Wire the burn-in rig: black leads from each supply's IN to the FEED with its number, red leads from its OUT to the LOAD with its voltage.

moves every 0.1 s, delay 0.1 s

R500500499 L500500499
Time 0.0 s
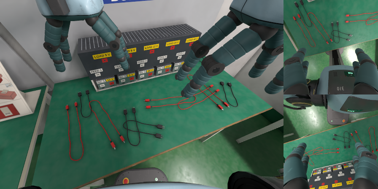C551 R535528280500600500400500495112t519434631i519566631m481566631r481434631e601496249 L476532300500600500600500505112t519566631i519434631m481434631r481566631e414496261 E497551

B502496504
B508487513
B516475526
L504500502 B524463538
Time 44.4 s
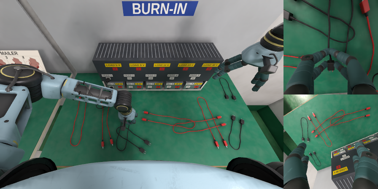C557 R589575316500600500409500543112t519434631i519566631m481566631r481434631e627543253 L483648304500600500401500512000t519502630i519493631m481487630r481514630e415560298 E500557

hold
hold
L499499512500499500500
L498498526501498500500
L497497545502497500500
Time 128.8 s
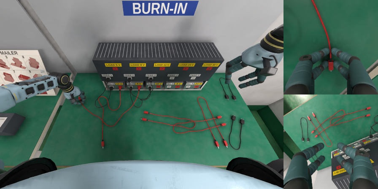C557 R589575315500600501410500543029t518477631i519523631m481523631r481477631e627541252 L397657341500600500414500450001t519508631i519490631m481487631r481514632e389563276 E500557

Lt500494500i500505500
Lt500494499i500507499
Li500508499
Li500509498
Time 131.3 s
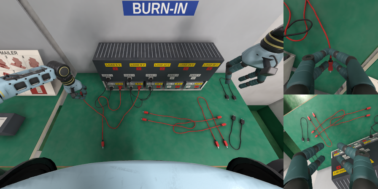C557 R589575315500600501410500543029t518477631i519523631m481523631r481477631e627541252 L410639340500600500410500457000t519500629i519493632m481489630r481511630e385557273 E500557

L564457493500517500500
L564457493499517500500
L564457493499517500500
L564457493499517500500
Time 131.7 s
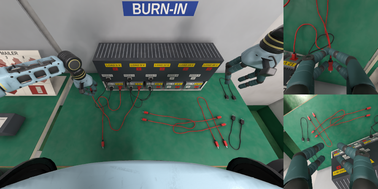C557 R589575315500600501410500543029t518477631i519523631m481523631r481477631e627541251 L431626338499600500403500475000t519500629i519493632m481489630r481510630e387552277 E500557

L562458494499516500500
Re500500500 L559461495499514500500e526485527
L552466499500512500500
L544473505500509500500
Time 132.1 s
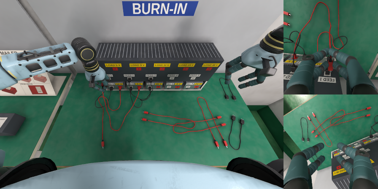C557 R589575315500600501410500543029t518477631i519523631m481523631r481477631e627541251 L451612337499600499400499492000t519500629i519493632m481489630r481510630e394548285 E500557

L534481513500507499500
L526488521
L516495525
L509500526500501500500
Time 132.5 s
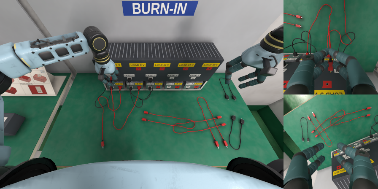C557 R589575315500600501410500543029t518477631i519523631m481523631r481477631e627541251 L462606341499600499400499499000t519500629i519493632m481489630r481510630e403545292 E500557

L504501518
L501501509
hold
hold
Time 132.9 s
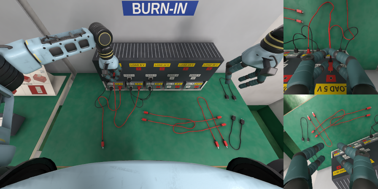C557 R589575315500600501410500543029t518477631i519523631m481523631r481477631e627541251 L464606347499600499400499500000t519500629i519493632m481489630r481510630e409546295 E500557

hold
hold
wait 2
L498500499
hold
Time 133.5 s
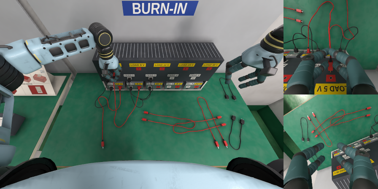C557 R589575315500600501410500543029t518477631i519523631m481523631r481477631e627541251 L464606347499600499400499500000t519500629i519493632m481489630r481510630e409546296 E500557

hold
hold
hold
hold
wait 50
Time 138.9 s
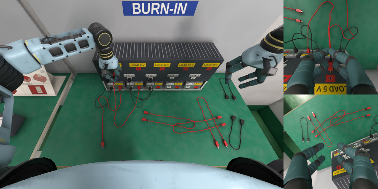C557 R589575315500600501410499543029t518477631i519523631m481523631r481477631e627541251 L464606347499600499400499500000t519500629i519493632m481489630r481510630e408546295 E500557

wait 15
L499499503
L499499507501500499500
L499499509
L499499510
L499499508
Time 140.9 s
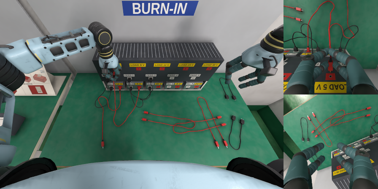C557 R589575315500600501410499543029t518477631i519523631m481523631r481477631e627541251 L464606349499600500400499500000t519500629i519493632m481489630r481510630e409546296 E500557

L499499507
L500499507
L499499506
L499499505
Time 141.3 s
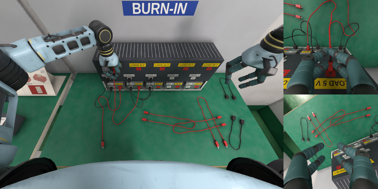C557 R589575315500600501410500543029t518477631i519523631m481523631r481477631e627541251 L464606352500600500400500500000t519500629i519493632m481489630r481510630e411546297 E500557

L499499504
hold
L499498503
L499498505
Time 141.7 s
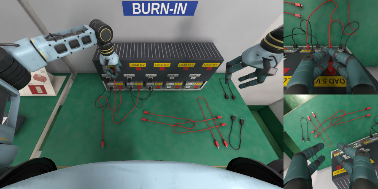C557 R589575315500600501410499543029t518477631i519523631m481523631r481477631e627541252 L464606354500600500400500500000t519500629i519493632m481489630r481511630e412546298 E500557

L499498506
L499499507
L499499508
L499499510
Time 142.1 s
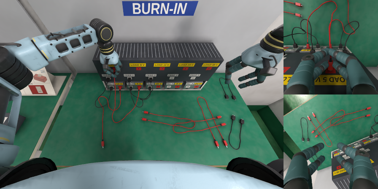C557 R589575316500600501410499543029t518477631i519523631m481523631r481477631e627541252 L464606355500600499400500500000t519500629i519493632m481489630r481511630e413547299 E500557

L499499512
L499499510
hold
L499499506
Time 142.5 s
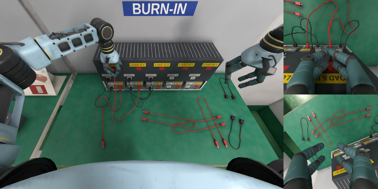C557 R589575316500600501410499543029t518477631i519523631m481523631r481477631e627541253 L464606357499600499400499500000t519500629i519493632m481489630r481511630e415547300 E500557

L499499504
hold
hold
hold
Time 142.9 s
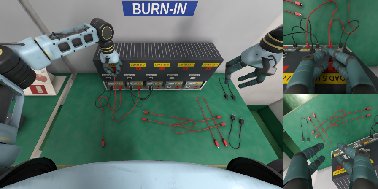C557 R589575316500600501410499543029t518477631i519523631m481523631r481477631e627541253 L464606357499600499400499500000t519500629i519493632m481489630r481511630e415547300 E500557

hold
L499499501e498496499
L499499499t500463465i500551434m500549444r500450442e497494498
L499499498t500473478i500545455m500543462r500456461e496497498
Lt500497495i500519486m500519490r500481489e498498499
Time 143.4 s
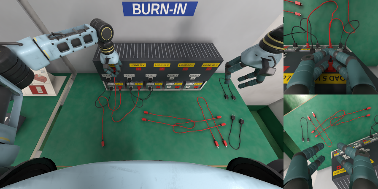C557 R589575316500600501410500543029t518477631i519523631m481523631r481477631e627540252 L464606356499600499400499500000t519500629i519493632m481489630r481511630e414546299 E500557

Lt500517502i500491498m500495501r500506500
Lt500518502i500487499m500491501r500509501
Li500487501m500490501r500509501
Lt500507501
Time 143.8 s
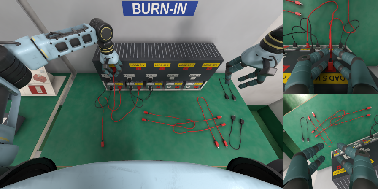C557 R589575315500600501410499543029t518477631i519523631m481523631r481477631e627541251 L464606355499600500400499500014t519516631i519486630m481484631r481516631e413545298 E500557

Lt500502500m500498500r500502500
L500497498t500503500i500495500m500498500r500503500
L499488492i500496500
L499479485
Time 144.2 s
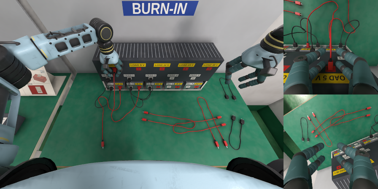C557 R589575315500600501410500543029t518477631i519523631m481523631r481477631e627541251 L464605355500600500400500500026t519521631i519479631m481479631r481521631e413545298 E500557

L498473474
L496473465500499500500
L487474457500496500500
L476476451500493500500
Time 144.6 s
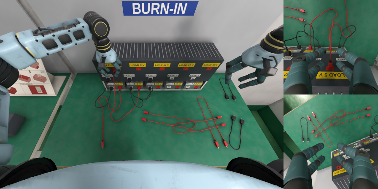C557 R589575315500600501410499543029t518477631i519523631m481523631r481477631e627541251 L463597347500600501400500499029t519523631i519477631m481478631r481523631e408542295 E500557

L464477447499489500500
L455478446499487500500e454493456
L448478449499485500500
L445478453499484500500
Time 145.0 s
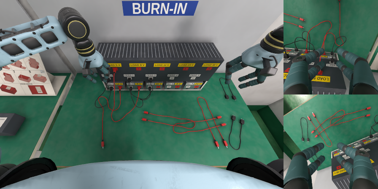C557 R589575315500600501410499543029t518477631i519523631m481523631r481477631e627541251 L452590331500600502401500488029t519523631i519477631m481478631r481523631e395540284 E500557

L443477461498484500500
L442477469498484500500
L440476478498485500500
L440476484499487500500
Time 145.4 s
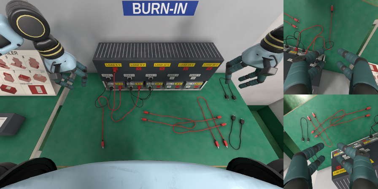C557 R589575315500600501410499543029t518477631i519523631m481523631r481477631e627541252 L434582319500600501405501470029t519523631i519477631m481478631r481523631e382540267 E500557

L445478489499489500500
L454482493499492501500
L470489496499495501500
L485494498
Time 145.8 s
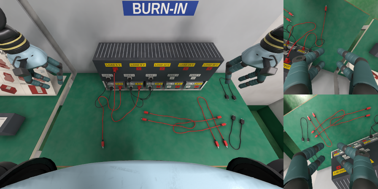C557 R589575316500600501410500543029t518477631i519523631m481523631r481477631e627541252 L417575316501600500409501459029t519523631i519477631m481478631r481523631e377542255 E500557

hold
hold
hold
hold
B501496500
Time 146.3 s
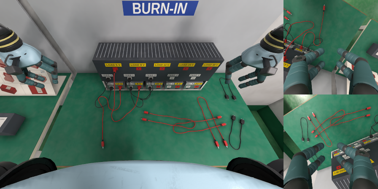C557 R589575315500600501410500543029t518477631i519523631m481523631r481477631e627541252 L415574316500600500409500458029t519523631i519477631m481478631r481523631e377543254 E500557

B502486500
L501499499 B505471500
B507457500
B509448499
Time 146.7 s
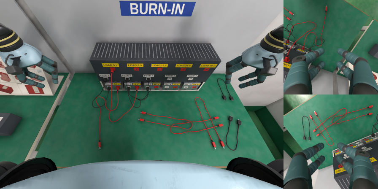C557 R591574316501600501410500543029t518477631i519523631m481523631r481477631e628541252 L416575316501600500409501458029t519523631i519477631m481478631r481523631e377543254 E500557

B509446499
B508450500
B507460500
B504473500
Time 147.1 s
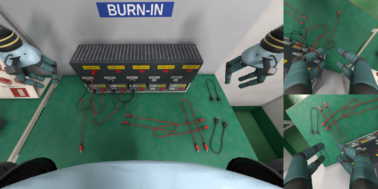C557 R589576315499600500410499543029t518477631i519523631m481523631r481477631e623541251 L414574316499600500409499458029t519523631i519477631m481478631r481523631e372543253 E500557

B502488500
hold
hold
hold
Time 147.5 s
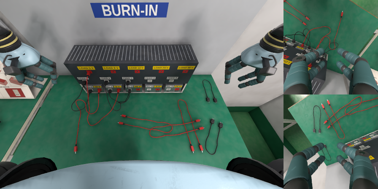C557 R589575315500600501410500543029t518477631i519523631m481523631r481477631e627540252 L414574316500600500409500458029t519523631i519477631m481478631r481523631e376543253 E500557

hold
hold
hold
hold
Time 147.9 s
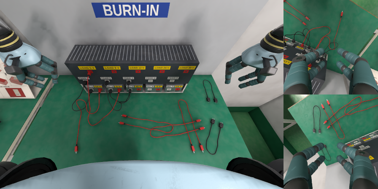C557 R589575315500600501410499543029t518477631i519523631m481523631r481477631e627541252 L414574316500600500409500458029t519523631i519477631m481478631r481523631e376543254 E500557

hold
R503510504500508500500
R509521510500517500500
R515535517500530500500
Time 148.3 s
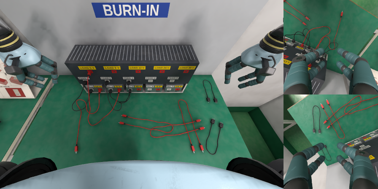C557 R590576316500600500411500546029t518477631i519523631m481523631r481477631e628541252 L415574316500600500409500458029t519523631i519477631m481478631r481523631e377543254 E500557

R519542521500539500500
R520546522501546500500
R520545522501550500500
R519544521501552500500
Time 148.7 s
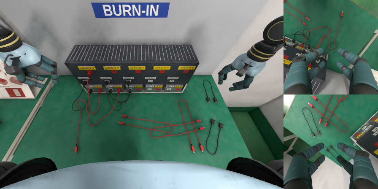C557 R596590323500600500439500579029t518477631i519523631m481523631r481477631e627543253 L415574316500600500409500458029t519523631i519477631m481478631r481523631e377543254 E500557

R518542520501553500500
R517541520501553499500e495500514
R517540519501553499500e495501515
R516538519501552499500
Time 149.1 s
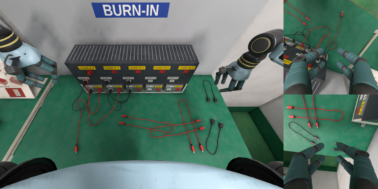C557 R601604330500600500493500600029t518477631i519523631m481523631r481477631e626544257 L415574316500600500409500458029t519523631i519477631m481478631r481523631e377543254 E500557

R516538519501552500500
R516538519501552500500
R517539519501553500500
R517540520501553500500
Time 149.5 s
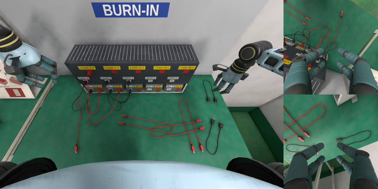C557 R607617336500600499550501587029t518477631i519523631m481523631r481477631e624545263 L415574316500600500409500458029t519523631i519477631m481478631r481523631e377543253 E500557

R517541520501553500500e488510525
R518543521501552500500e484511527
R518544521501551499500e481514529
R517545520501547499500e479518528
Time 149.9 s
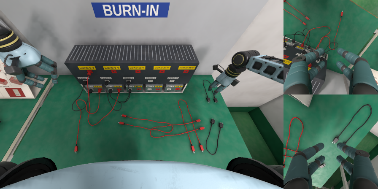C557 R613631343499600499590501544029t518477631i519523631m481523631r481477631e620549271 L415574316500600500409500458029t519523631i519477631m481478631r481523631e377543253 E500557

R515543517501542499500
R511538513502533499500
R507531508502525499500
R503520504
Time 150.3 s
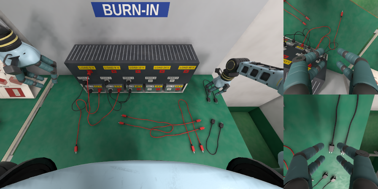C557 R617644349500600499600500500029t518477631i519523631m481523631r481477631e613555279 L415574316500600500409500458029t519523631i519477631m481478631r481523631e377543253 E500557

R501510501501508500500
hold
hold
hold
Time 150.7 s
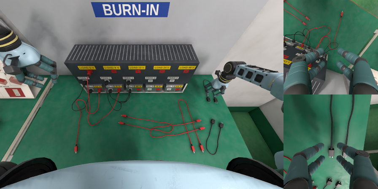C557 R618648350500600500600500490029t518477631i519523631m481523631r481477631e611558281 L415574316500600500409500458029t519523631i519477631m481478631r481523631e377543253 E500557

R501505499
R502511500
R502518500500501500500
R501521500
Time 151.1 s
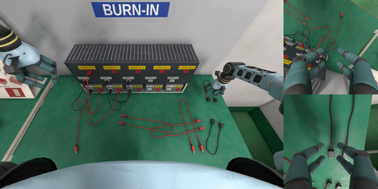C557 R618650350500600500600500490029t518477631i519523631m481523631r481477631e611559282 L415574316500600500409500458029t519523631i519477631m481478631r481523631e377543253 E500557

R500519499
R500515499
R500509499
R500505499
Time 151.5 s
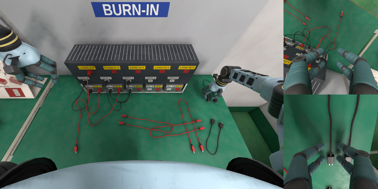C557 R619656350500600500599500489029t518477631i519523631m481523631r481477631e607563284 L415574316500600500409500458029t519523631i519477631m481478631r481523631e377543253 E500557

hold
hold
hold
Rt500504500i500496500m500495500r500505500
hold
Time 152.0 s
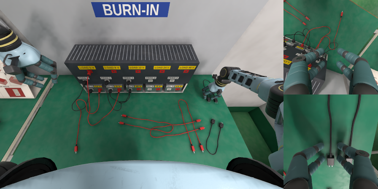C557 R619657350500600500599500489029t518477631i519522631m481523631r481477631e607564284 L415574316500600500409500458029t519523631i519477631m481478631r481523631e377543253 E500557

Rt500504500i500496500r500505500
Rt500504500i500496500m500495500r500505500
Rt500504500i500496500m500495500r500505500
Rt500504500i500496500m500495500r500505500
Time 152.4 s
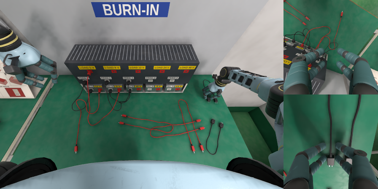C557 R619657350500600500599500489019t518482631i519518631m481517631r481481631e607564284 L415574316500600500409500458029t519523631i519477631m481478631r481523631e377543253 E500557

Rt500504500i500496500m500495500r500506500
Rt500504500i500496500m500500499r500501499
Rt500504500i500496500m500500499r500501499
Rt500504500i500496500
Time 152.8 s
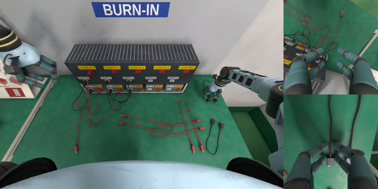C557 R619657350500600500599500489009t518487631i519513631m481516631r481482632e607564284 L415574316500600500409500458029t519523631i519477631m481478631r481523631e377543254 E500557

Rt500504500i500496500
Rt500504500i500496500m500501500r500501500
Rt500504500i500496500
Rt500504500i500496500
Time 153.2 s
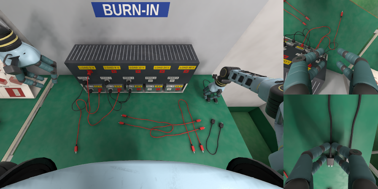C557 R619657350500600500599500489001t518492631i519509631m481516631r481482631e607564284 L415574316500600500409500458029t519523631i519477631m481478631r481523631e377543253 E500557

Rt500505500i500495500
Rt500505500i500499500
Rt500506499
Rt500511494i500484492m500486495r500515494
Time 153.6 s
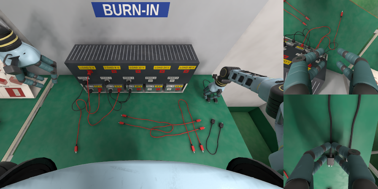C557 R619657350500600500599500489000t518494632i519509632m481517631r481482631e607564284 L415574316500600500409500458029t519523631i519477631m481478631r481523631e377543254 E500557

Rt500527482i500460471m500462477r500539476
Rt500538466i500449443m500449452r500551451
R500499499t500540461i500449434m500448443r500551443
R499496499i500450435r500550444
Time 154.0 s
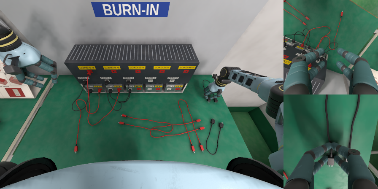C557 R619657350500600500599500489000t518497630i519506631m481514630r481487630e607564284 L415574316500600500409500458029t519523631i519477631m481478631r481523631e377543254 E500557

R499490499t500538463i500451436
R500483498t500537465
R500478498
R500474498
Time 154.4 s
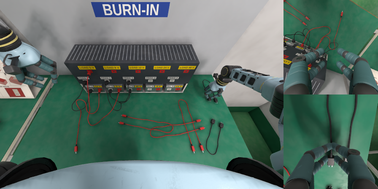C557 R619654350500600500599500489000t518498629i519506631m481514630r481487630e608563283 L415574316500600500409500458029t519523631i519477631m481478631r481523631e377543253 E500557

R500477498e506485497
hold
R500492499
hold
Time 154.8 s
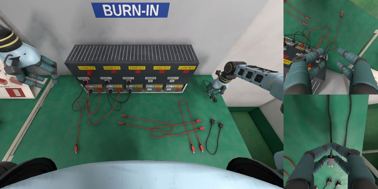C557 R619648350500600500599500489000t518498629i519506631m481514630r481487630e611558282 L415575316500600500409500458029t519523631i519477631m481478631r481523631e377543253 E500557

hold
hold
R487499493500492500500
R474499486500483500500
R459499478500470499500
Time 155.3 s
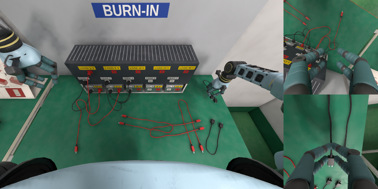C557 R618648349500600500600500491000t518498629i519506631m481514630r481487630e611558281 L414575316500600500409500458029t519523631i519477631m481478631r481523631e376543253 E500557

R451499473499461499500
R447498471499455500500
R447498472498452500500e505491494
R449498473498451500500
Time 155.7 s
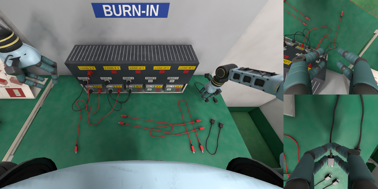C557 R604648342501600500596499529000t518498629i519506631m481514630r481487630e616555277 L415575316500600500409500458029t519523631i519477631m481478631r481523631e377543253 E500557

R452499474498450500500
R454499475498451499500
R455499476499451499500
R456499478499451499500e495497507
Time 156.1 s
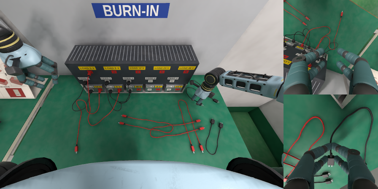C557 R588648334503600499566499575000t518498629i519506631m481514630r481487630e616553276 L415575316500600500409500458029t519523631i519477631m481478631r481523631e377543253 E500557

R456499481499451500500e491496512
R456499484499451499500
R455499487499451499500
R454499489499451499500
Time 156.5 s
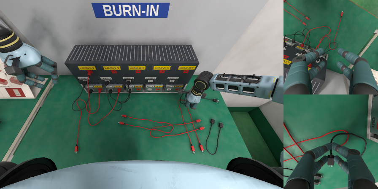C557 R573647328504600500516499599000t518498629i519506631m481514630r481487630e614552279 L415575316500600500409500458029t519523631i519477631m481478631r481523631e377543253 E500557

R454499492500451499500
R453499495500451499500e475498524
R452499498500451500500
R450498500500451500500
